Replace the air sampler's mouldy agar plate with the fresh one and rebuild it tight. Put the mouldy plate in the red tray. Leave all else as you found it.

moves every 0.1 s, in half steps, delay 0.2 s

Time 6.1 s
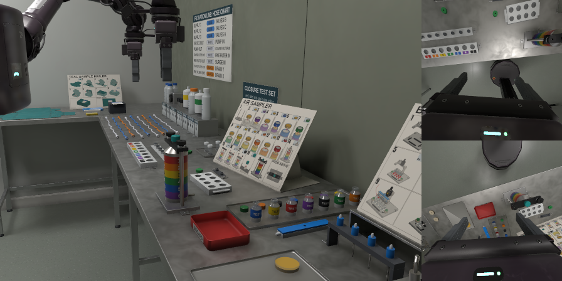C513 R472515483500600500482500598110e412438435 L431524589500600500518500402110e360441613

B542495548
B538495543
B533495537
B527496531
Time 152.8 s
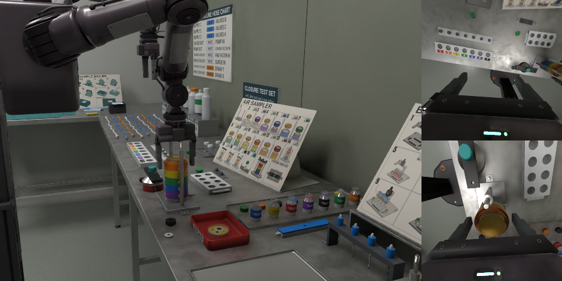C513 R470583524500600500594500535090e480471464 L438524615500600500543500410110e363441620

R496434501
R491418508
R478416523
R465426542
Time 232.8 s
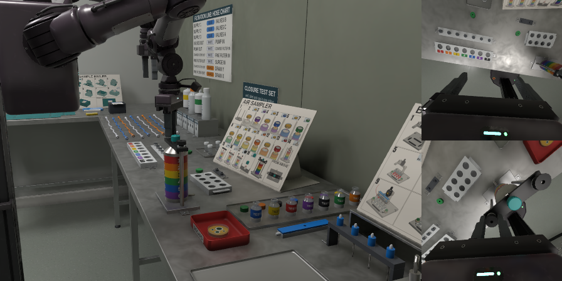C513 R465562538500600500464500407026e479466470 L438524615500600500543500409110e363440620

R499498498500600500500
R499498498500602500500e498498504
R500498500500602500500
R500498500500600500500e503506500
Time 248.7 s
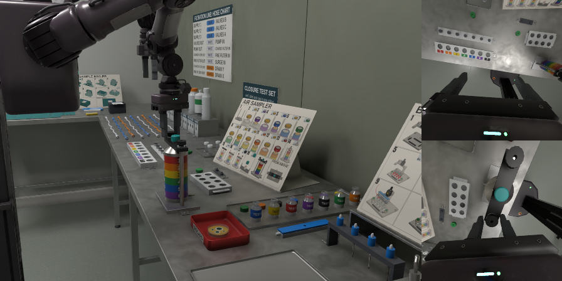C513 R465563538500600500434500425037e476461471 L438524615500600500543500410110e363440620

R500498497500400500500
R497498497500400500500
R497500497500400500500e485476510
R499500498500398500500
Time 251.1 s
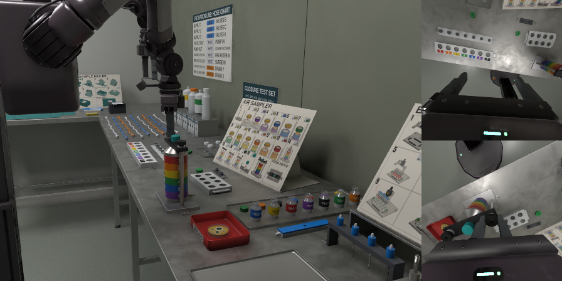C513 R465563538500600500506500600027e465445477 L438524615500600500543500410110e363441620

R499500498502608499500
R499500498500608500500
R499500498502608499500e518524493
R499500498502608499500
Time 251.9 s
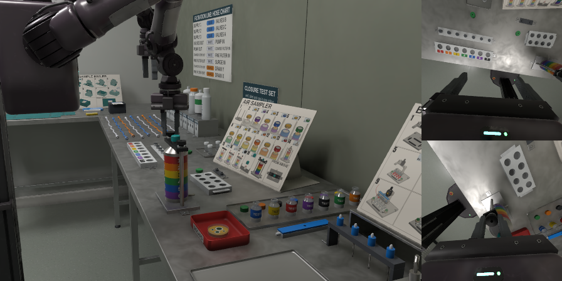C513 R465563538500600500599500484026e474457472 L438524615500600500543500410110e363440620

R500500497502606499500
R500500497500606500500e510520497
R500500497500608500500
R499500498500608500500
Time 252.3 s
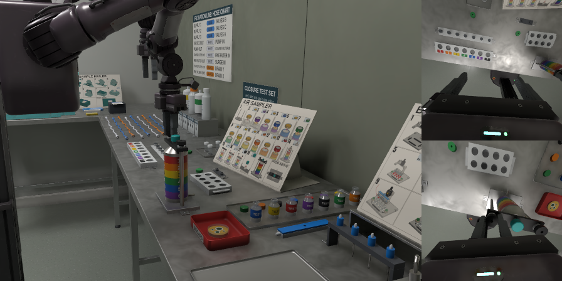C513 R465563538500600500555500417026e477462471 L438524615500600500543500410110e363441620

R499500498500608500500
R499500498500608500500e504512502
R500500497500608500500e497492505
R500500497500608500500
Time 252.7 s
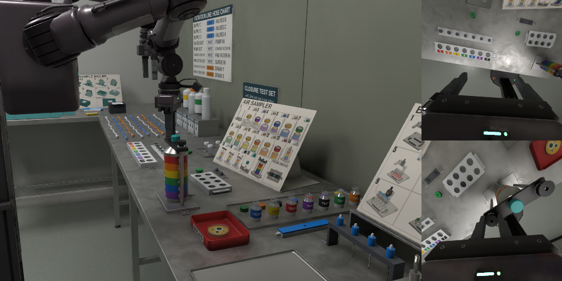C513 R465563538500600500475500403026e479467469 L438524615500600500543500410110e363440620

R500500497500608500500e503508500
R500500497500608500500e497494505
R500500497500608500500
R499500498500608500500e500500503
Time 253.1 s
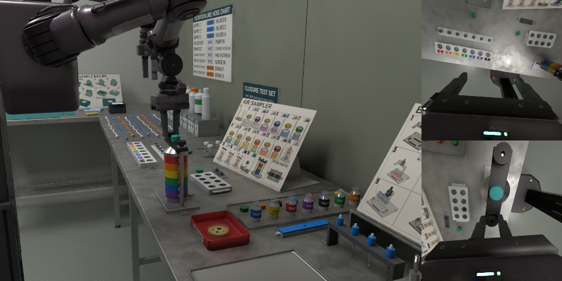C513 R465563538500600500411500454026e479468469 L438524615500600500543500410110e363440620

R500500497500606500500e497494505
R499500498500606500511
R500500497500608500500e506516501
R500500497500600500500
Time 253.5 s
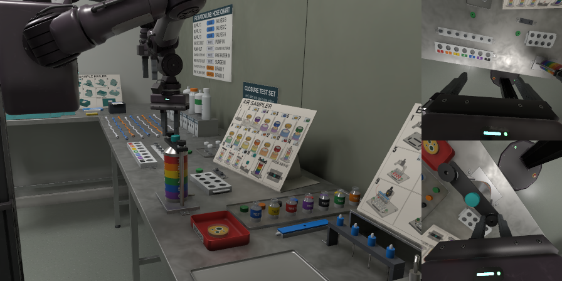C513 R465563538500600500406500534026e479467470 L438524615500600500543500410110e363441620

R500498497500562500500
hold
R497500497500502500500
hold
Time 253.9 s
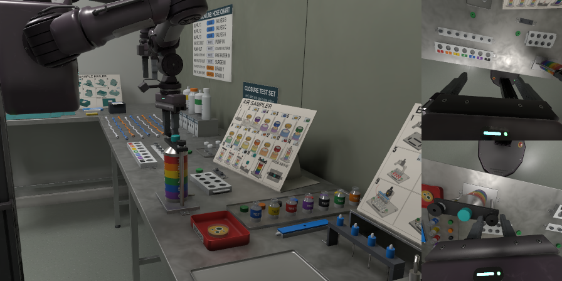C513 R466563538500600500441500581037e480470469 L438524615500600500543500410110e363440620

hold
hold
hold
hold
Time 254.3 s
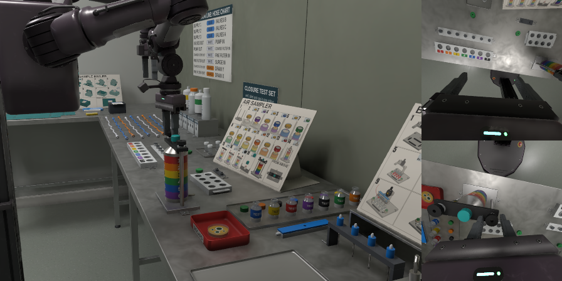C513 R465563538500600500441500581037e480470469 L438524615500600500543500410110e363440620

R497500497500454500500
R497500497500408500500e494482505
R499498498500394500500
R499498498500392500500
R499498498500392500500e493478504
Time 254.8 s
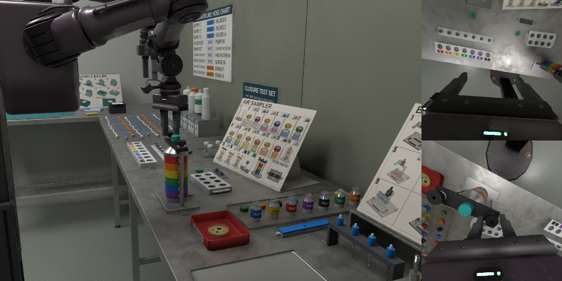C513 R465563537500600500417500555037e479468470 L438524615500600500543500410110e363440620

R500498497500392500500
R500498497500392500500e489476506
R497500497500394500500
R497498497500394500500
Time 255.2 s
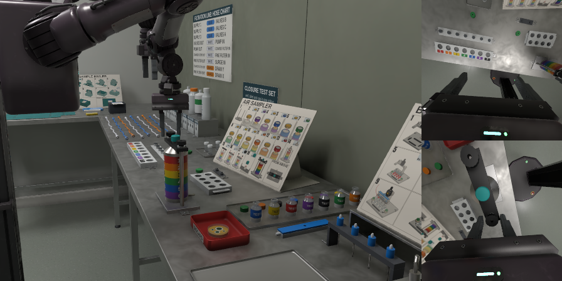C513 R465563538500600500403500475037e478464471 L438524615500600500543500410110e363440620

R497498497500392500500e488476507
R499498498500392500500
R499500496500392500500e486476509
R499500496500392500500
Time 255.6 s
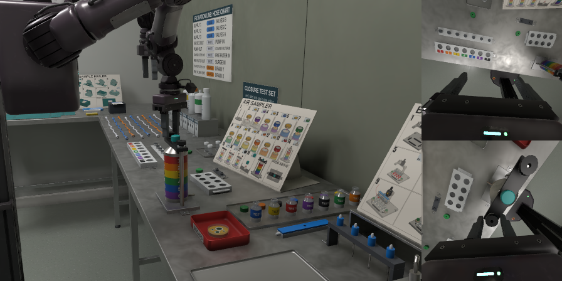C513 R465563538500600500453500412037e475458472 L438524615500600500543500410110e363440620

R499498498500392500500
R499498498501392502500e483476511
R499498498501394502500
R499498498502394499500
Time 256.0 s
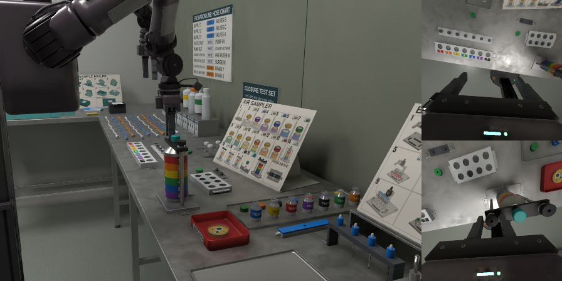C513 R465563538500600499534499406037e472453474 L438524615500600500543500410110e363440620

R499500496502392499500
R499500496500392500500e494494505
R497498497500392500500
R499498498500392500500e503502503
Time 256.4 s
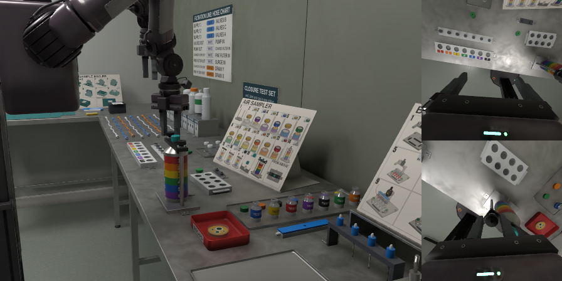C513 R465563538500600500592500462037e468448476 L438524616500600500543500410110e363440620

R500498497500394500500
R500500497500394500500e503506500
R497500497500392500500e503506500
R497498497500392500500e503504500
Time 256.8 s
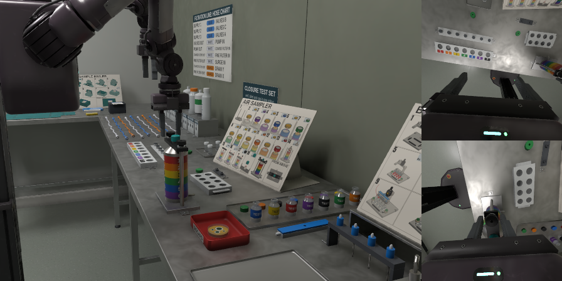C513 R465563538500600500590500543037e467447476 L438524616500600500543500410110e363440620

R499498496500392500482
R499500496500394500500
R499498498500400500500
R499498498500438500500
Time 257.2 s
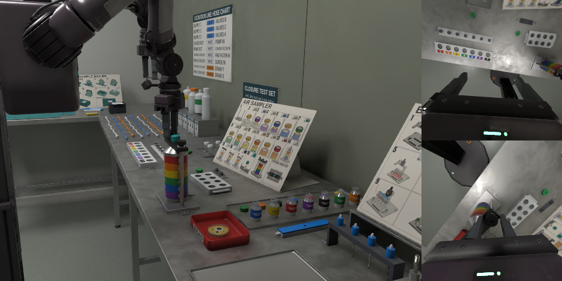C513 R465563537500600500529500596037e467447476 L438524615500600500543500410110e363440620

R499498498500480500500
hold
hold
hold
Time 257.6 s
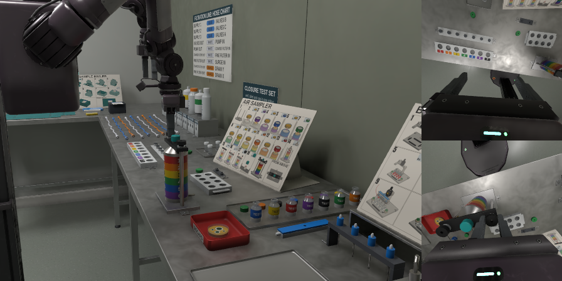C513 R465563538500600500481500598027e464444478 L438524616500600500543500410110e363440620

R497500497500500500490
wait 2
R499500498500546500500
R499500498500594500500
R499500498500608500500
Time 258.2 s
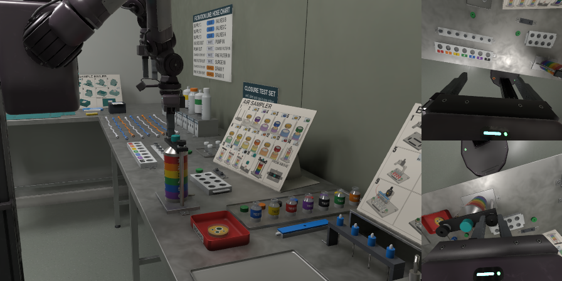C513 R465563538500600500486500599026e464444478 L438524616500600500543500410110e363440620

R499500498500608500500e519522492
R499500498500608500500
R499500498500608500500
R499500498500606500500
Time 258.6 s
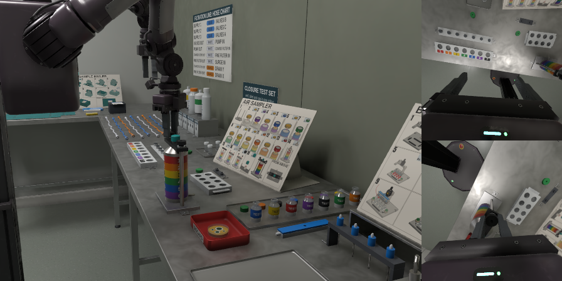C513 R465563538500600500563500577026e469449475 L438524615500600500543500410110e363440620

R499500498500606500500
R499500498500608500500e513522494
R499500498500608500500
R499500498500608500500
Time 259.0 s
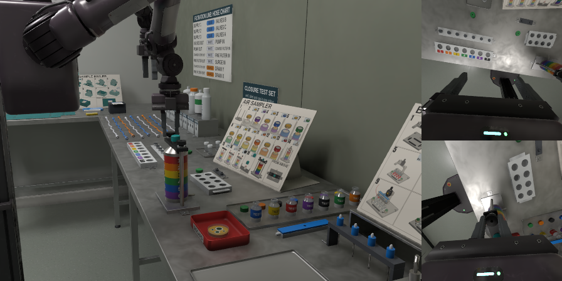C513 R465563538500600500600500505026e473455473 L438524615500600500543500410110e363440620

R499500498502608499500
R499498498502608499500e512520495
R499498498500608500500
R499498498500608500500
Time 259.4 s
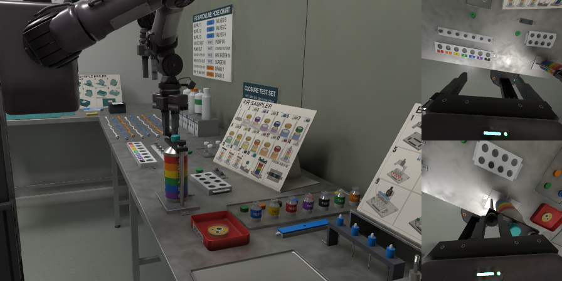C513 R465563538500600500571500430026e476461471 L438524615500600500543500410110e363441620

R500498497500608500500e509522495
R500498497500608500500
R500498497500608500500
R500498497500608500500e501504502
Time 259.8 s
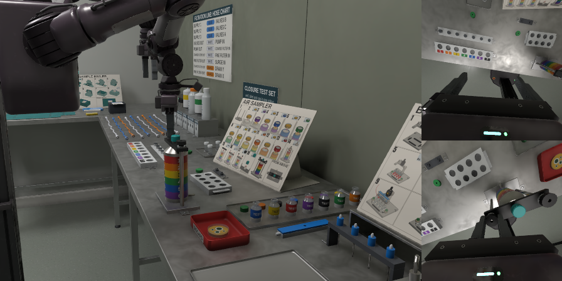C513 R465563538500600500495500400026e478465470 L438524615500600500543500410110e363440620

R500498497500608500500e497492505
R500498497500608500500
R500498497500604500500e497496505
R500500497500500500500e501502502
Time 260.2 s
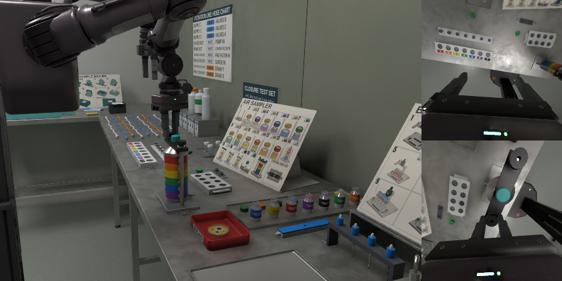C513 R465563538500600500424500435026e479467470 L438524615500600500543500410110e363440620

hold
hold
hold
hold
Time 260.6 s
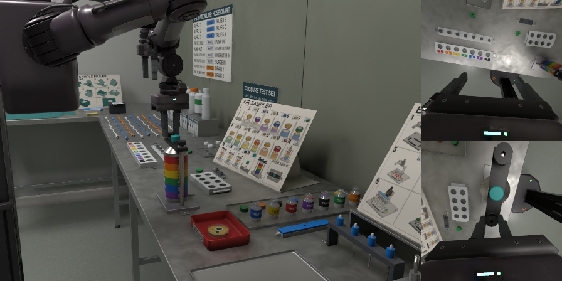C513 R465563537499600500417500444026e479468469 L438524615500600500543500409110e363440620

R499500498500504500500
R499500498500538500500e495488504
R499500498500576500500e495490504
R499500498500592500500
R500498497500586500500e503506500
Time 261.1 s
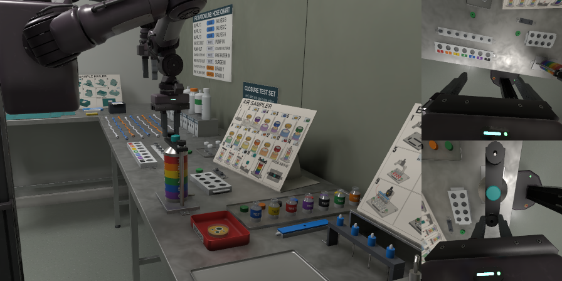C513 R465563537500600500408500461027e479467470 L438524615500600500543500410110e363440620

R500498497500554500500
hold
hold
hold
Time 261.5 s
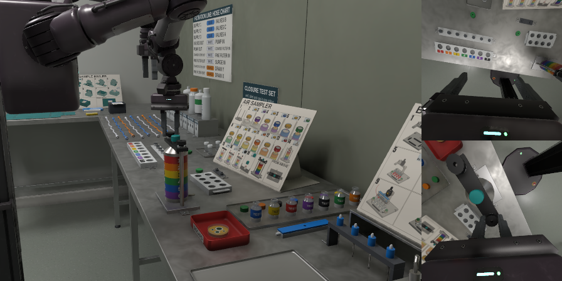C513 R465563538500600500400500508026e479467470 L438524616500600500543500410110e363440620

R500498497500504500516
hold
hold
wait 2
R497500497
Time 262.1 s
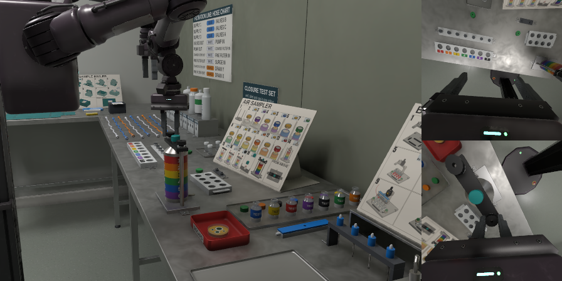C513 R465563538500600500400500509029e479468470 L438524616500600500543500410110e363440620

hold
hold
hold
hold
R497484497
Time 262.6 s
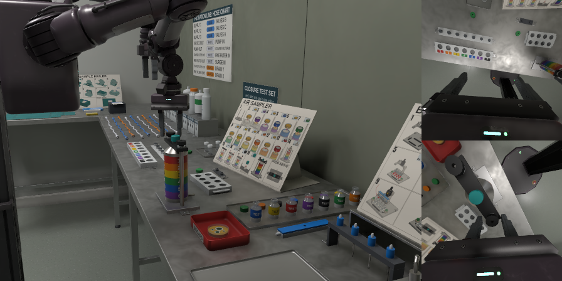C513 R465563538500600500401500510042e479468469 L438524615500600500543500410110e363440620

R497466497502500499540e491476495
R493446495502500499540e479452494
R485432491500500500540e475446489
R471426490500500500540e471442487
R460428486500500500540e467442485
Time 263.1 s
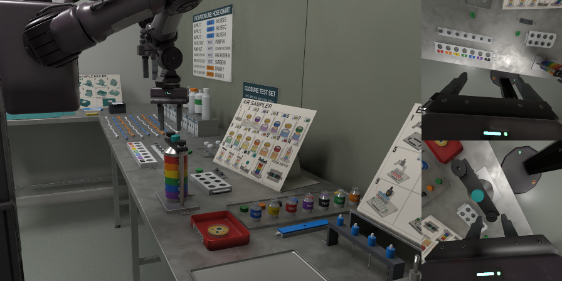C513 R465556537500600500401500510042e477462468 L438524616500600500543500410110e363440620

R459432485500500500539e472456482
R465442485e473464483
R474458490e475466489
R481472492e481476495
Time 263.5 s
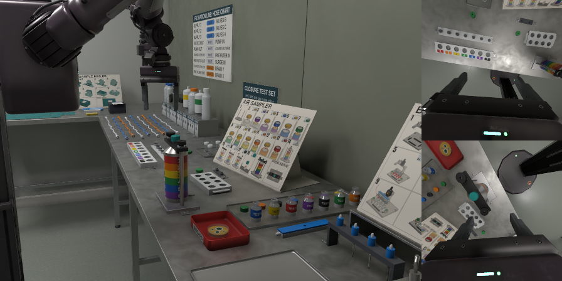C513 R457540535501600501400501510082e470450464 L438524615500600500543500410110e363440620

R491486495e490488498
hold
hold
hold
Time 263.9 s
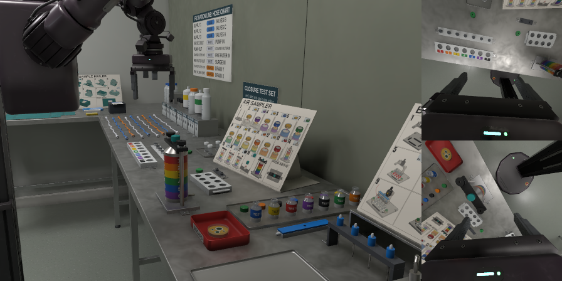C513 R453533534500600500400500510100e466444461 L438524615500600500543500410110e363440620

hold
hold
hold
hold
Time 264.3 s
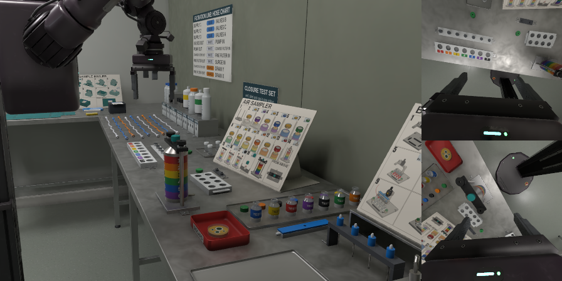C513 R453533534500600500401500510100e466444461 L438524615500600500543500410110e363440620

hold
hold
hold
hold
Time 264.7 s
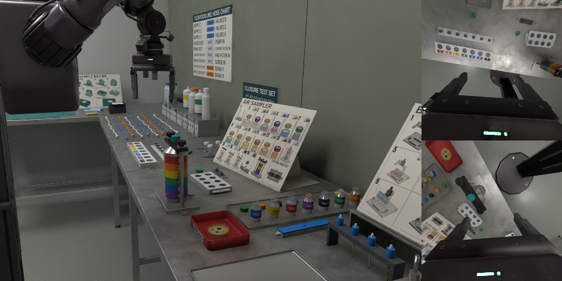C513 R453533534500600500400500510100e466444461 L438524615500600500543500410110e363440620

hold
hold
hold
hold
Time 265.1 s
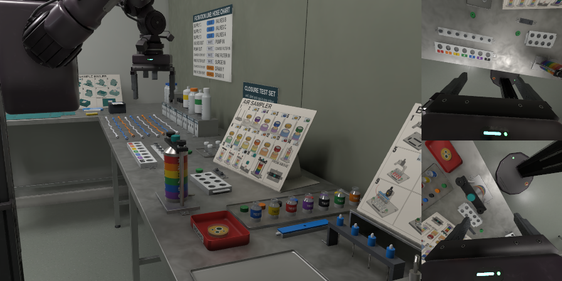C513 R453534534500600500400500510100e466444461 L438524615500600500543500410110e363440620

done
